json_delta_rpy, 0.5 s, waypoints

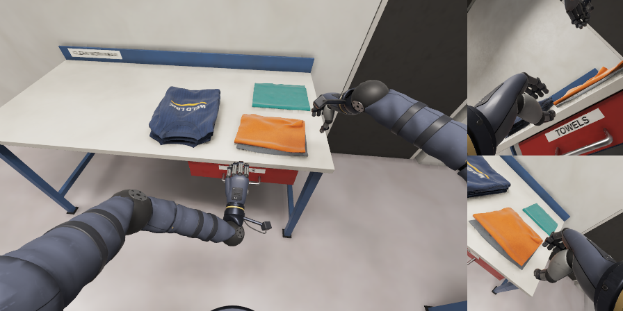R 706 -219 1022, 14 3 -99, 97 18 15, 55, tips 15 12 125, 21 82 125, 4 82 126, -13 82 121, -27 85 110. L 598 17 849, 90 -1 -43, -43 1 -90, 41, tips 16 -19 125, 21 -75 126, 4 -74 125, -13 -75 122, -28 -77 109. Base. Head 6 49. Camera 128 7 1478, 66 7 -75, 10 -100 0

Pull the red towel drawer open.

{"right": {"position": {"x": 0.6, "y": -0.5, "z": -120.0}, "grip": 0.58, "thumb": {"thumb_x": 0.1, "thumb_y": 0.0, "thumb_z": 0.0}, "index": {"index_x": -0.1, "index_y": -0.6, "index_z": 0.0}, "middle": {"middle_x": 0.0, "middle_y": 0.2, "middle_z": 0.0}, "ring": {"ring_x": 0.1, "ring_y": -0.6, "ring_z": 0.0}, "little": {"little_x": -0.3, "little_y": -0.5, "little_z": 0.0}}, "left": {"position": {"x": 2.7, "y": 0.7, "z": -120.4}, "rotation": {"roll": 0.0, "pitch": 0.1, "yaw": 0.0}, "grip": 0.42, "thumb": {"thumb_x": -0.1, "thumb_y": -0.3, "thumb_z": 0.0}, "index": {"index_x": 0.0, "index_y": 1.0, "index_z": 0.0}, "middle": {"middle_x": -0.1, "middle_y": -0.8, "middle_z": 0.1}, "ring": {"ring_x": 0.0, "ring_y": 1.0, "ring_z": 0.0}, "little": {"little_x": 0.0, "little_y": 1.0, "little_z": 0.0}}, "head": {"pan": -0.1, "tilt": 0.1}}
